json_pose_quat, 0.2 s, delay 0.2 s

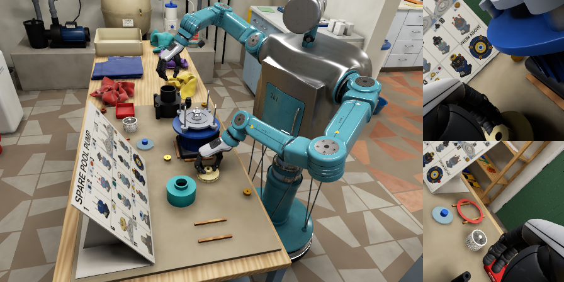R 427 -389 213, 0 0 -100, 100 0 0, 29, tips 15 25 124, 24 69 126, 7 69 125. L 491 24 43, 1 -1 -100, -94 33 -1, 22, tips 15 -26 124, 24 -63 125, 7 -63 125. Base. Camera 954 649 735, -48 -65 -59, -83 55 7
{"right": {"position": [0.427, -0.389, 0.213], "rotation": [0.002, -0.707, -0.707, 0.001], "gripper": 0.029, "thumb": [0.015, 0.025, 0.124], "index": [0.024, 0.069, 0.126], "middle": [0.007, 0.069, 0.125]}, "left": {"position": [0.491, 0.024, 0.043], "rotation": [0.001, -0.578, 0.816, -0.005], "gripper": 0.022, "thumb": [0.015, -0.026, 0.124], "index": [0.024, -0.063, 0.125], "middle": [0.007, -0.063, 0.125]}, "base": [0.000, 0.000, 0.000]}

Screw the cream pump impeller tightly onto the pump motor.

{"right": {"index": [0.024, 0.068, 0.126]}, "left": {"position": [0.491, 0.024, 0.095], "rotation": [0.001, -0.574, 0.819, -0.005], "gripper": 0.008, "thumb": [0.016, -0.039, 0.121], "index": [0.023, -0.056, 0.124], "middle": [0.006, -0.057, 0.123]}}
